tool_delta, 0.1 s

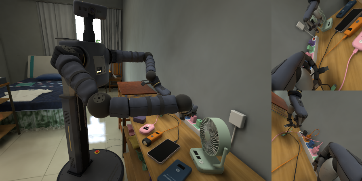R 265 331 641, 20 93 31, 50 -37 78, 0, tips 21 44 80, 17 46 124, 6 43 75, -10 40 66, -21 34 61. L 201 343 846, 18 98 4, -64 9 76, 0, tips 18 -38 105, 19 -52 107, 6 -45 63, -10 -42 56, -22 -42 51. Base. Camera 442, 1 28 96, 100 -3 0

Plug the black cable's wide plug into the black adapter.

R501499500t500500500i500501501m500500500r500500500l500500500 L518502509499506496500t502491495i502508495m500501500r500500500l500500500 B500500500
